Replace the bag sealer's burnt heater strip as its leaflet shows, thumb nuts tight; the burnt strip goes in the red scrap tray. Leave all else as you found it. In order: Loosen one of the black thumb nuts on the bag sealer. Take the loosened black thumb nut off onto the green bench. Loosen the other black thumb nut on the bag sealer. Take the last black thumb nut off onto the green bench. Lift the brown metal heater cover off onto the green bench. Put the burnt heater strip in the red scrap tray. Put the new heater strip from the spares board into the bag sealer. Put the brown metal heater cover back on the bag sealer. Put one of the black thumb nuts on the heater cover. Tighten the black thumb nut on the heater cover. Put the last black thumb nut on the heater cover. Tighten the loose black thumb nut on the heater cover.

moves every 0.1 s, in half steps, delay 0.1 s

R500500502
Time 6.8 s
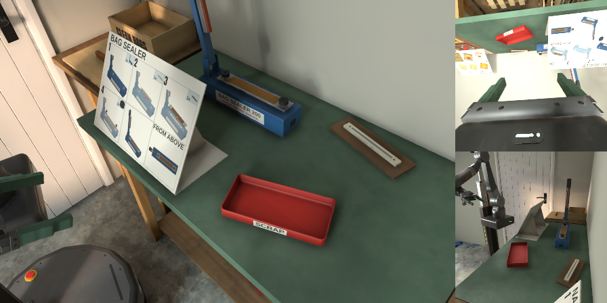C545 R423610340570540559434503576110e352520366

B502498500
B509492500
B518484500
B527476500
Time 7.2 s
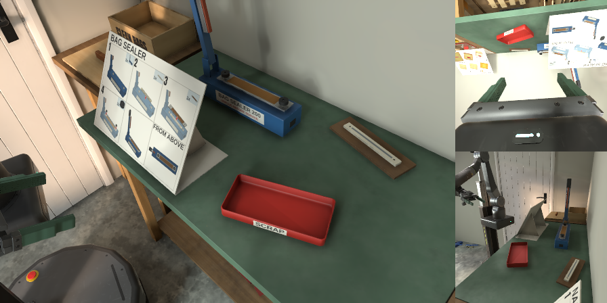C545 R425610339570540559435503576110e354520365

B534469501
B539464501
B544460501
B547457501
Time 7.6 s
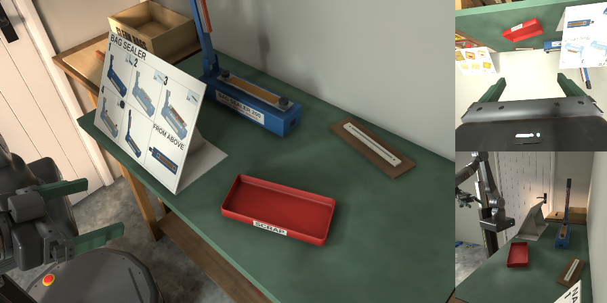C545 R446610335570540559434503575110e372520361

B548456501
B547457500
B545459500
B542462501
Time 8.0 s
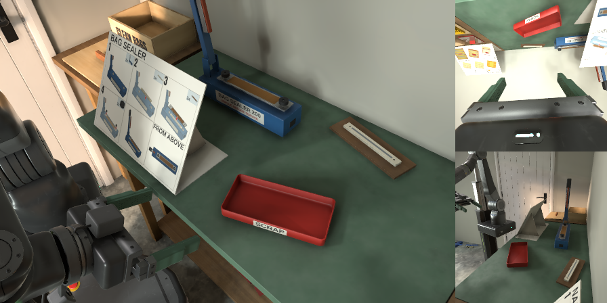C545 R474611328570540559434502575110e399520354

B536467501
B529474500
B521481500
B513488500
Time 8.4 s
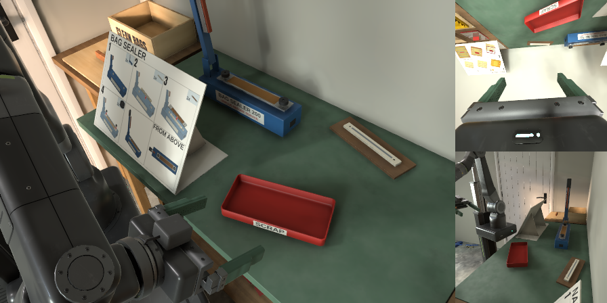C545 R493611324569540560434502575110e420520349

hold
hold
hold
hold
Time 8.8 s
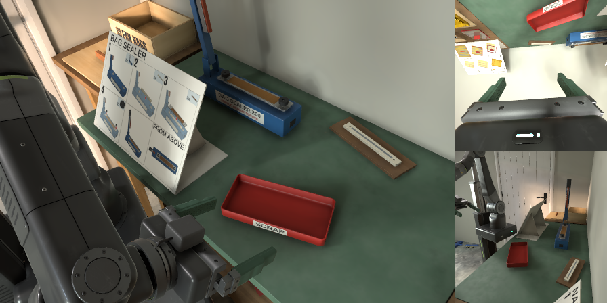C545 R495610323570540560434503575110e424520348

R502500500
hold
hold
R506508528493496503460
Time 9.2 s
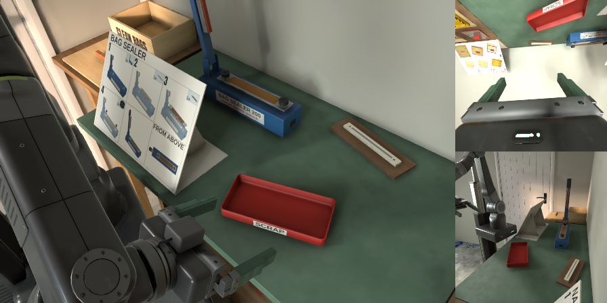C545 R496610323570540560434503575110e424520348

R512516558489492506460
R519524584484490509460
R522528597479488512500
R523530603477486511500
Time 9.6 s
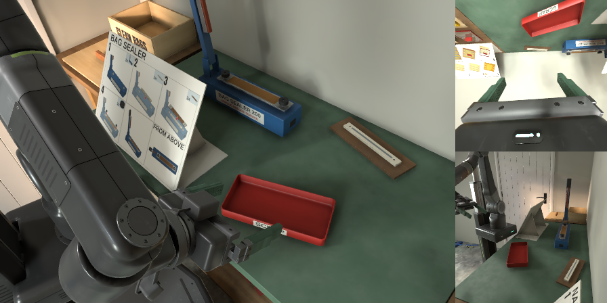C545 R499615336564549559429506571102e424519354

R521530603477486511460
R521530601479488512476
R521528601479488512500
R521528601479486512500
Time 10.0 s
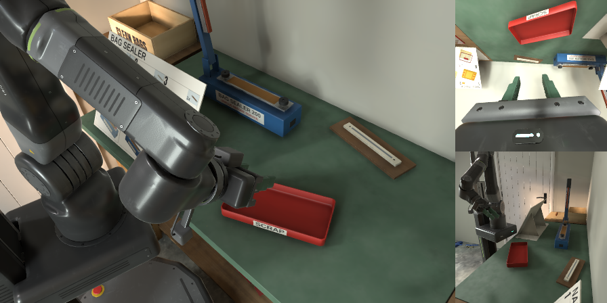C545 R504621358553564556422510562046e421517365

R521530601477486511500
R521530601477486511500
R521528601479486510500
R522528599479488510500
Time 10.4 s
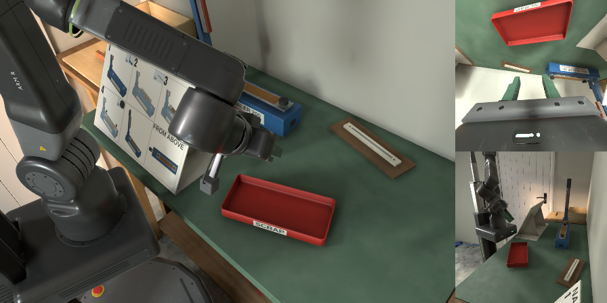C545 R509628380541577549415512551046e421517371

R522528599479488512500
R522528599479486512500
R522528599479486512500
R522528599479486510500
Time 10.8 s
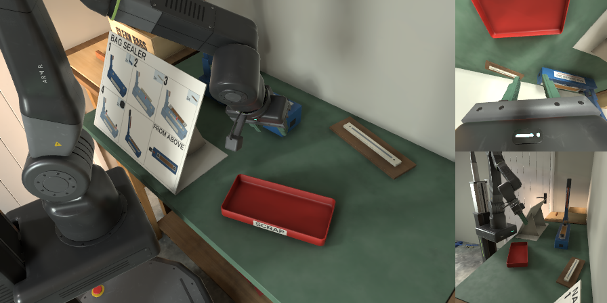C545 R514634401529587539409512540046e428518377

R522528597479488510500
R522528597479488512500
R522526597479486512500
R522526597479486510500
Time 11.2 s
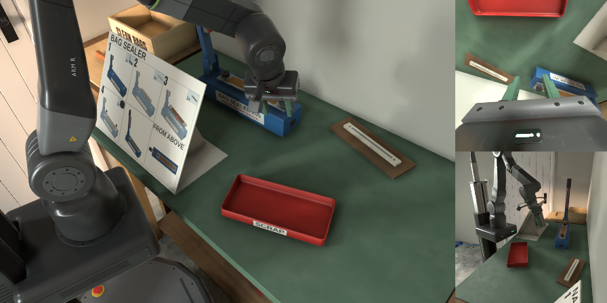C545 R520641423517595526405509529046e440522389

R520526596479486510500
R520526596479486512500
R521526594479488512500
R521524584482488508500
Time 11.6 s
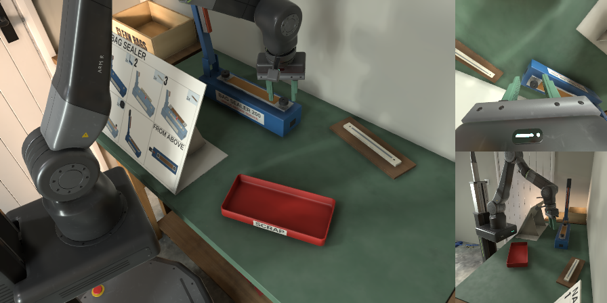C545 R525647444506599511402504518046e452531405

R517518573484490507500
R511512553489492506500
R507508534493494505500
R503504515
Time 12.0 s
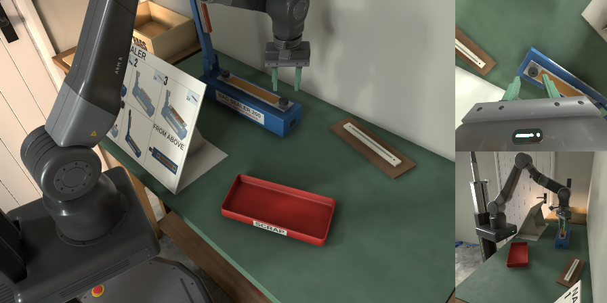C545 R528651458501600500401501510046e460541419

hold
hold
hold
hold
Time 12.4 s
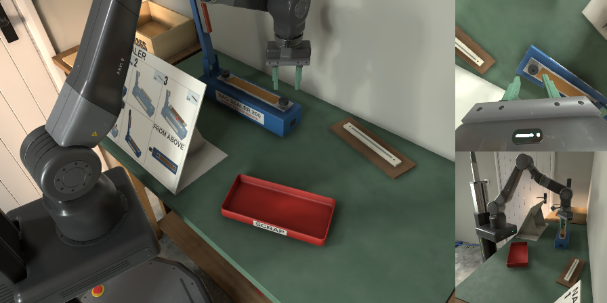C545 R529651460500600500400500510046e461543421

hold
R498496498
hold
R498498498
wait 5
R495518495
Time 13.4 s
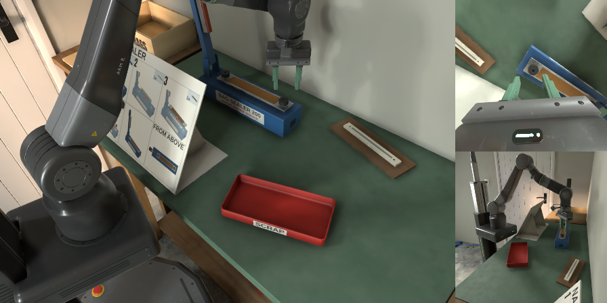C545 R529651460500600500400500510046e461542421

R489538494
R491544494
R493538494
R497530495
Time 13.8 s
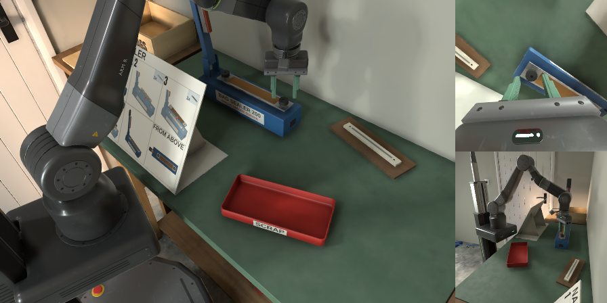C545 R527658459500600500400500510046e462544422

R497522497
R498512498
hold
hold
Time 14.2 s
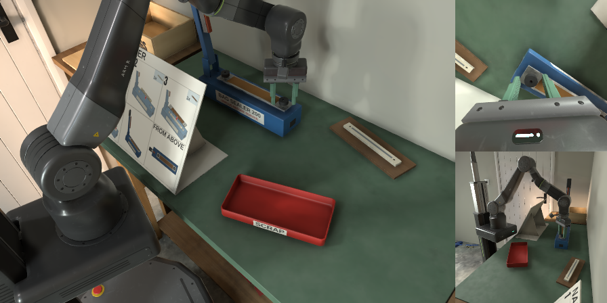C545 R527663458500600500400500510046e463546423

R498498500500500500471
hold
hold
hold
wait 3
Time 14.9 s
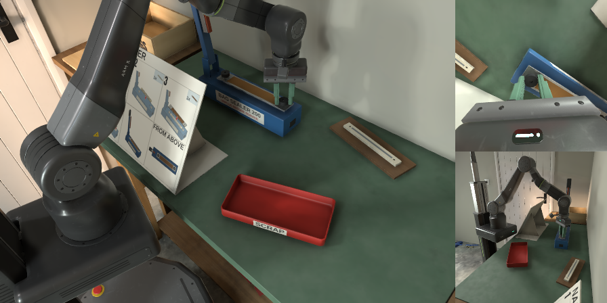C545 R527663458500600500400500510026e463546424

hold
R498498498500450500500
R498498498500402500500
R498498498500384500500
R498498498500382500500
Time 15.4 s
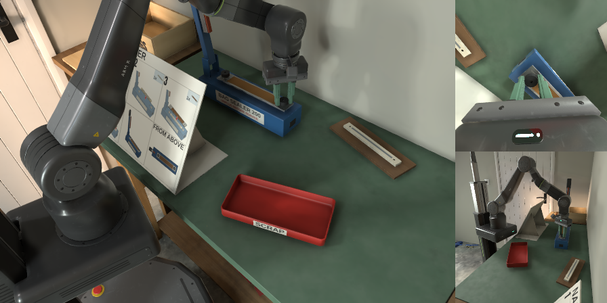C545 R527663458500600500403500474026e463546424

R500498498500382500500
R500498500500382500500
R500498500500380500500
R500498500500380500500
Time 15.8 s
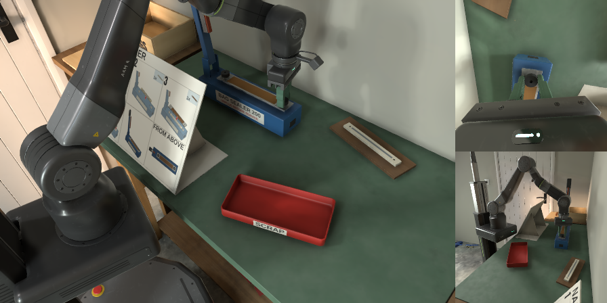C545 R527663458500600500459500409026e463546424

R500498500500382500500
R500498500500382500500
R500498500500382500500
R500498500500382500500
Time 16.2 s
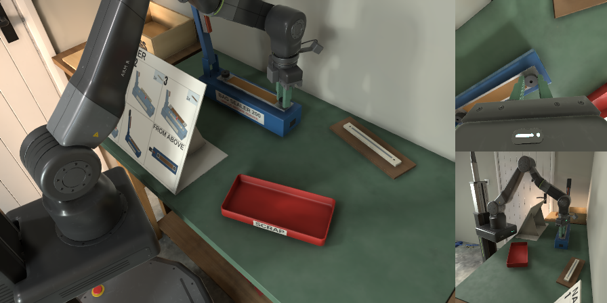C545 R527663458500600500545500411026e463546423

R500498500500382500500
R500498500500382500500
R500498500500382500500
R500498500500380500500
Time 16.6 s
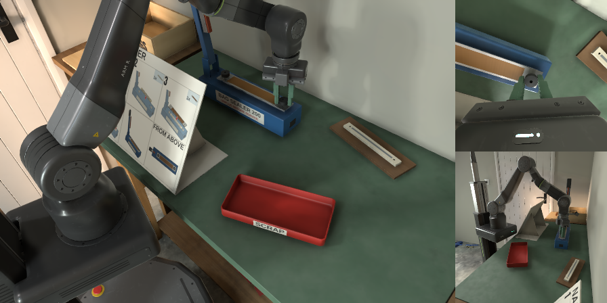C545 R527663458500600500598500479026e464546423

R500498500500380500500
R498498500500382500500
R498498500500382500500
R498498500500390500500
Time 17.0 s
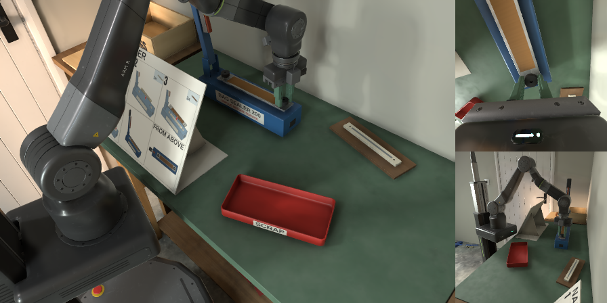C545 R527663458500600500578500563026e464546423

R498498500500428500500
R498498500500468500510
hold
R498498500500506500500
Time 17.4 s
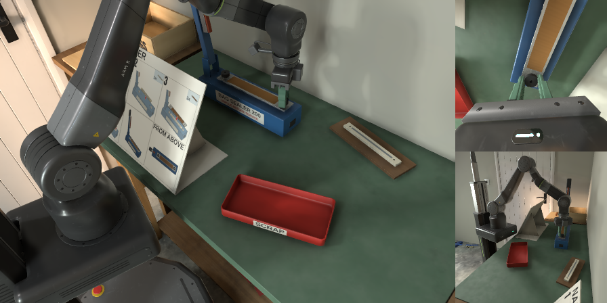C545 R527663458500600500533500594026e463546423

R498498500500548500500
R498498500500594500500
R498498498500614500500
R498498498500618500500
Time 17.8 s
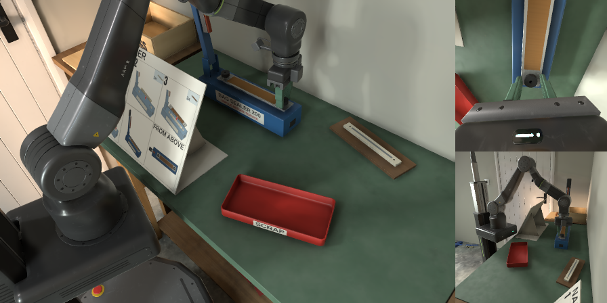C545 R527663459500600500564500577036e463546424

R500498498500618500500
R500498498500618500500
R498500498500618500500
R498500498500620500500
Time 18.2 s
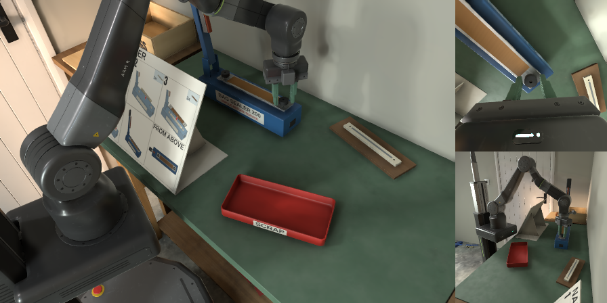C545 R527662459500600500600500500036e463546424

R498498500500620500500
R498498500500618500500
R498498500500618500500
R498498498500618500500
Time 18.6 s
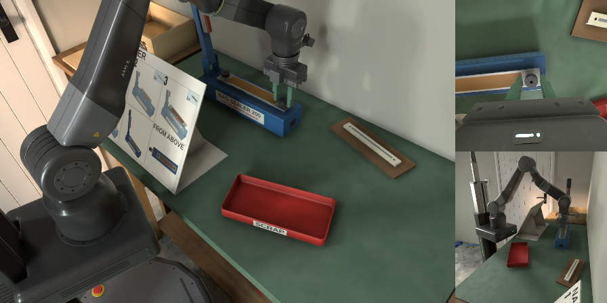C545 R527663459500600500562500422036e463546424

R498498498500618500500
R498498498500618500500
R498498498500618500500
R498500498500618498500
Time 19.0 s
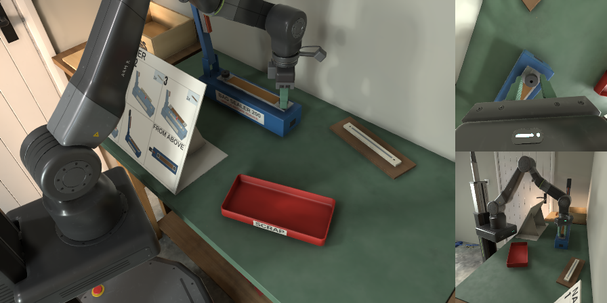C545 R527662459500600500479500402036e464546424

R498500500500618498500
R498498500500618500500
R500498500500618500500
R500498498500612500500
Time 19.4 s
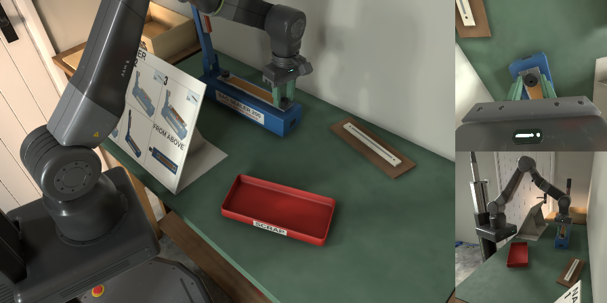C545 R527663459500600500411500455036e463546424

R498498498500572500500
R498498498500530500484
R498498498500508498500
R498498500500494498500
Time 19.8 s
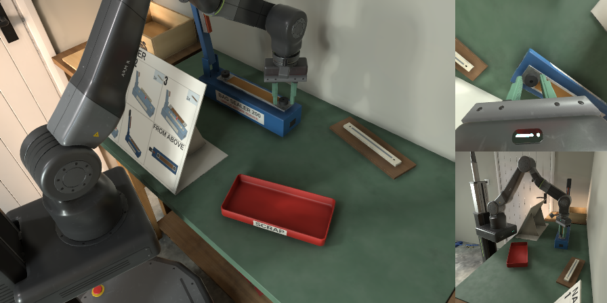C545 R527663458499600500400500509036e464546424

R498498500500452500500
R498498500500406500500
R498498500500386500500
R500498500500382500493
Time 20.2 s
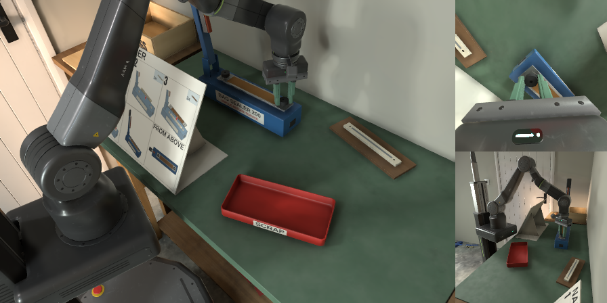C545 R527663458500600500403500474027e463546423

R500498500500382500504
R500498500500382502500
R500498500500382502500
R500498500500380500500
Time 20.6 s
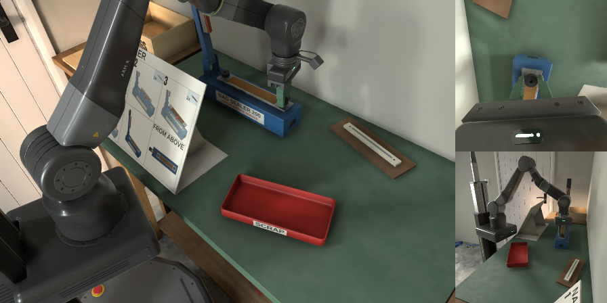C545 R527662458500600500459500409026e463546423

R500498500500380500500
R500498500500382500500
R500498500500382500500
R500498500500382500500
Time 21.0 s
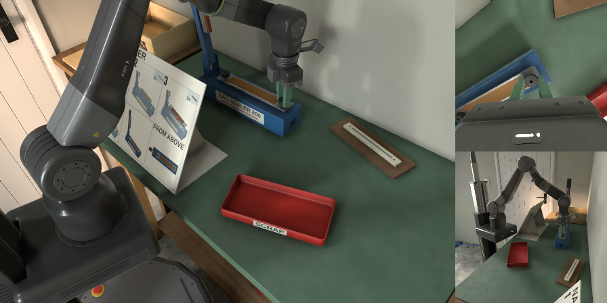C545 R527662458500600500545500411027e463546424

R500498500502382500500
R500498500502382500500
R498498500500382500500
R498498500500380500500
